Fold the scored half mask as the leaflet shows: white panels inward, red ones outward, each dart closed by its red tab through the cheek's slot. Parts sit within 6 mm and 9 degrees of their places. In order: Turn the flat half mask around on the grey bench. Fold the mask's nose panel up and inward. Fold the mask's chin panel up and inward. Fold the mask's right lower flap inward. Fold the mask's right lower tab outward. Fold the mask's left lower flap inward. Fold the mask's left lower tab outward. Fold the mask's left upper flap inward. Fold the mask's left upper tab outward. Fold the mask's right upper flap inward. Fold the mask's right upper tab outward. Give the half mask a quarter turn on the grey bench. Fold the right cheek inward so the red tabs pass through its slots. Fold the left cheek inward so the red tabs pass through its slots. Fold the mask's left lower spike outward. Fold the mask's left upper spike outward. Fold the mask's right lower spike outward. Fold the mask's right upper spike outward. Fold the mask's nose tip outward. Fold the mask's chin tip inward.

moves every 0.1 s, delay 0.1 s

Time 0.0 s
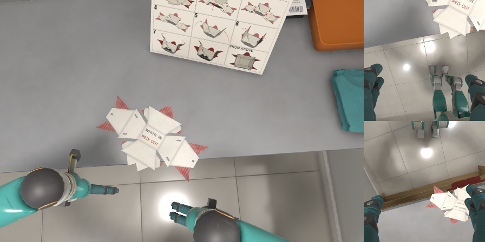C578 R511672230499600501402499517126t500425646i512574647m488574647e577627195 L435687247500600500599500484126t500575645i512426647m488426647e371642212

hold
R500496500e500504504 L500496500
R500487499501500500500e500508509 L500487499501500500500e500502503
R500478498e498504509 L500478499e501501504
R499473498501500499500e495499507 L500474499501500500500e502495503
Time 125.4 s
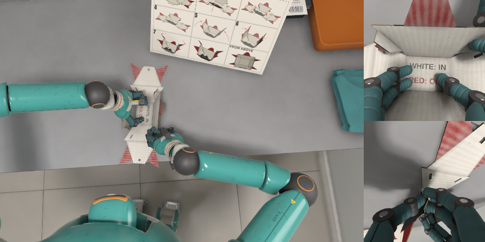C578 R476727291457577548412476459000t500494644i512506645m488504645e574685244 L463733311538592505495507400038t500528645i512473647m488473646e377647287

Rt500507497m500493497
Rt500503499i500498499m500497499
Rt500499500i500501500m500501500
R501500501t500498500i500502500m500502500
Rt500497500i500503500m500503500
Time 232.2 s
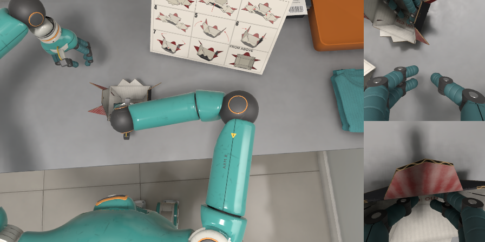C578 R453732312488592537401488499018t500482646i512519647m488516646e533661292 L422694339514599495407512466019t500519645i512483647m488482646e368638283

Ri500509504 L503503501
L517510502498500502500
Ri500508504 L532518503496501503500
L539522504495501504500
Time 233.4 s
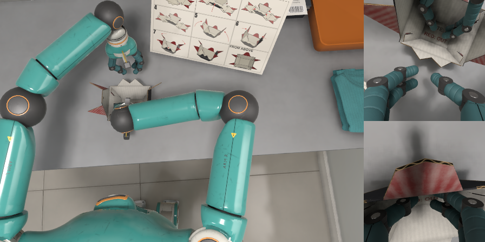C578 R453732312488592537401488499018t500482645i512519647m488516646e533661293 L455712340504598481405497468019t500519645i512483647m488482646e409652291

hold
Ri500505503 L499501501
L496503500
L494506499
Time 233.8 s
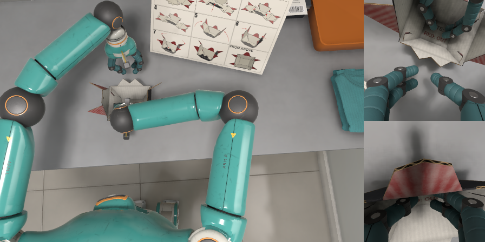C578 R453732312488592537401488499018t500482645i512519647m488516646e533661293 L454712340504598482405498468019t500519645i512483647m488482646e408651291

L496509498
Ri500504503 L499512498
L501514498
L501512498
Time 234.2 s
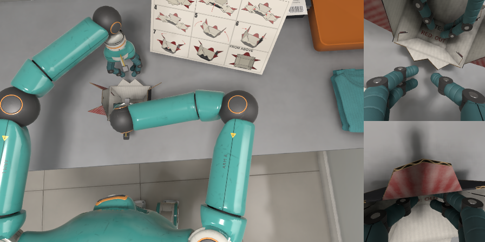C578 R453732312488592537401488499018t500482645i512518647m488516646e533661293 L453716339504598482405498468019t500519645i512483647m488482646e405652292

L500504495501500500500
Rt500501500i500503503 L500497491
L500494490502500500500e487487499
L500495489502500501500
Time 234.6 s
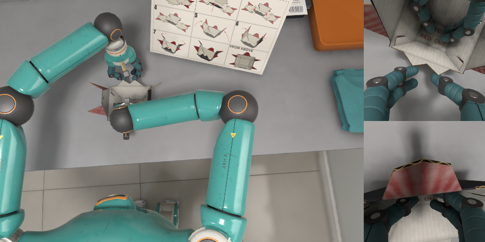C578 R453732312488592537401488499018t500482645i512518647m488516646e533661293 L453717336504598483405498468019t500519645i512483647m488482646e401652292

L500497488502500501500
Ri500503503 L500500487502500501500
L501503487502499501500
L501505488502499500500
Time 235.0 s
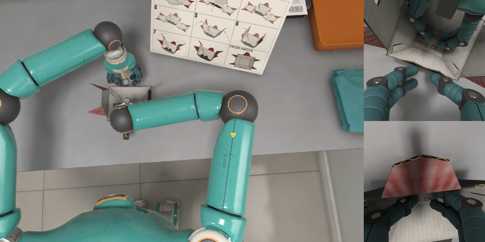C578 R453732312488592537401488499017t500482645i512518647m488516646e533661292 L453716330502599488405498468018t500518645i512483647m488482646e395647291

L501504493
Rt500499500 L500501499
L500498506498500500500t500502501
L500495512497500500500
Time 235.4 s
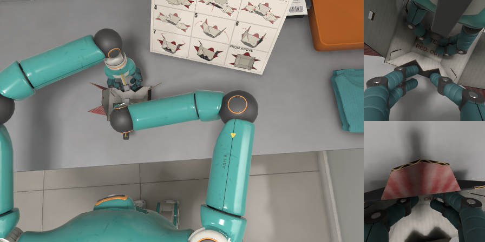C578 R452732312488592537401488499017t500482645i512517647m488516646e533661292 L453717329502599489405498467018t500518645i512483647m488482646e393647291

L499493514497500499500
L499489512
L499482510
L500478507t500500499
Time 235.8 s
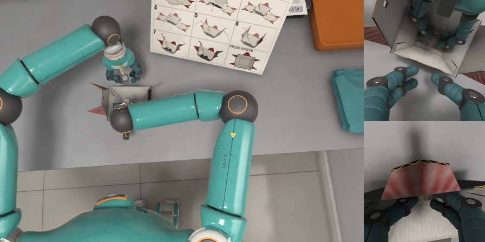C578 R452732312488592537401487499018t500482645i512517647m488516646e533661292 L453712333503599485405498468020t500519646i512483647m488482646e397648291

L500487504
L500497502
Ri500503502
hold
R503510500 L496498500500501500500t500505500i500494499m500494500e495494498
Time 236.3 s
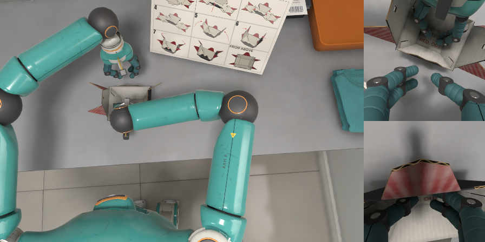C578 R452732312488592537401487499018t500482645i512517647m488516646e533661292 L453707335503599486405498468019t500519645i512483647m488482646e398645291

R503504500 L480489493503504496500t500514500i500486499m500486500e466485495
R503494498 L463480486506507492500t500519500i500480500m500481500e437480488
R503477492 L456476482506508490500
R503461486i500498499 L457476481506508490500t500508500
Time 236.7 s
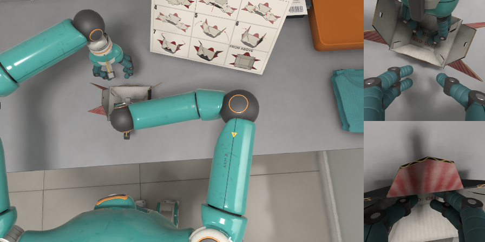C578 R454731311489593536401489499019t500482645i512520649m488516646e533660293 L445703332508599490404505473043t500531645i512471646m488471646e384640288

R505457483i500497498 L460479482506508491500
R505457483i500497498 L461480483505507492500
R505457483e505470494 L462480484505507492500e454495469
R508458486498500500500t500495500i500505499m500506500 L462480484505507492500e459496468
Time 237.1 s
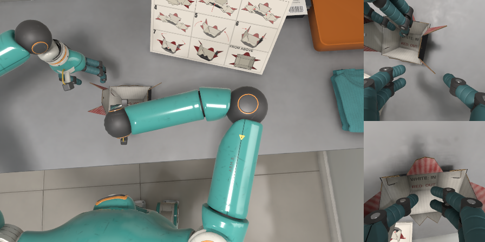C578 R455713305490592537401490499018t500482645i512518647m488516646e535649291 L428693324521598498403520486059t500539645i512462647m488463646e358637277

R519465496495499502500t500487500i500513500m500514500 L463480484505507492500e461498465
R529474507492498505500t500480500i500520500m500521500 L468483486504506492500
R536480514490498506500 L481490492
R538484517489498506500 L494498498500501499500
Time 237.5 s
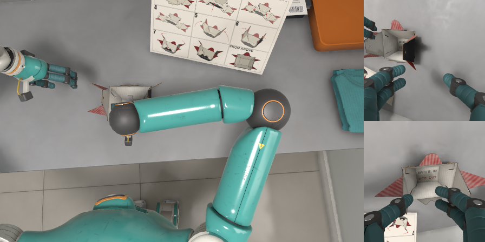C578 R463697302486594531401486498041t500470646i512528647m488528647e547641285 L412684317533594503406533498059t500539645i512462647m488462646e341635262

R539485519489498506500
R538485519490497506500
R537485518490497507500
R538485518490498506500
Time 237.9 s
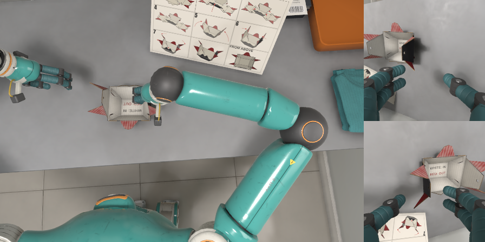C578 R480690310476596516403476498060t500461645i512537646m488538646e564643276 L410683317534594503406534499059t500539645i512462647m488462646e340636261

R538485519490498506500
R534486517491498506500
R520493509494498503500
hold
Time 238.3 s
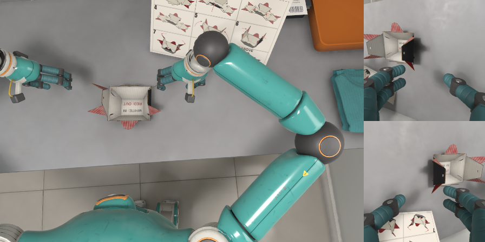C578 R497683318466594500406466499060t500461645i512538646m488538646e572645269 L410683317534594503406534498059t500539645i512462647m488462646e340636261

hold
hold
R500500501
hold
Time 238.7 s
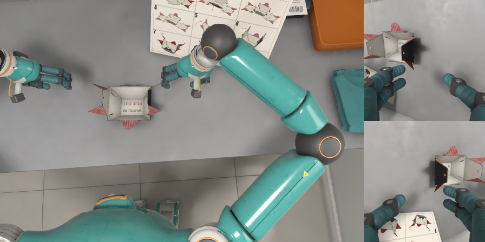C578 R497683318466594498406466498060t500461645i512538646m488538646e571645270 L410683317534594503406534498059t500539645i512462647m488462646e340636261

L501500500
L501500499
hold
hold
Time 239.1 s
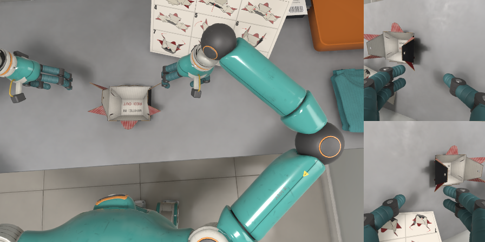C578 R497683318466594499406466498060t500461645i512538646m488538646e571645270 L411683316534594503406534498059t500539645i512462647m488462646e340636261

hold
hold
hold
hold
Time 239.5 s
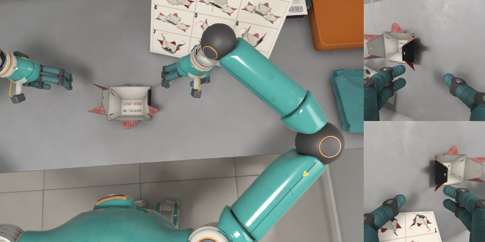C578 R497683318466594499406466498060t500461645i512538646m488538646e571645270 L411683316534594503406534498059t500539645i512462647m488462646e340636261

hold
hold
hold
hold
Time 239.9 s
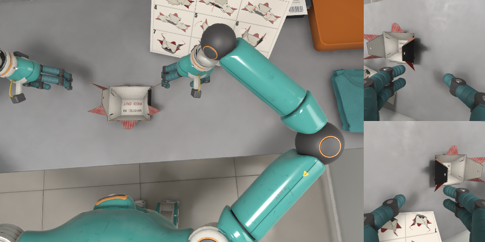C578 R497683318466594499406466498060t500461645i512538646m488538646e571645270 L411683316534594503406534498059t500539645i512462647m488462646e340636261

done
